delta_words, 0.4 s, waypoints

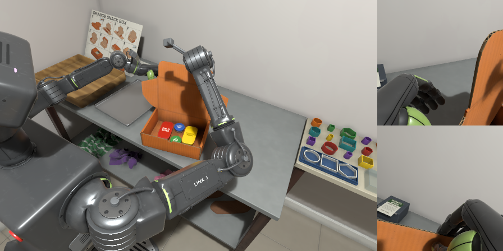R 40 424 725, -18 89 42, 47 -30 83, 0, tips 15 43 121, 18 54 124, 5 56 124, -12 58 122, -26 67 109. L -75 551 793, 58 70 -41, -66 11 -74, 47, tips 15 -15 124, 21 -77 125, 4 -77 125, -13 -78 122, -28 -80 110. Base. Camera 1564, 4 70 71, 100 -6 0

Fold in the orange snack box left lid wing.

R right 3 down 8 away 1 tipnear 1 cw 2t502524488i501484492m500491496r501490496l500495499 L left 29 up 9 away 24 open 20t502514500i500496500m500496500r500496500l500496500 B500500500
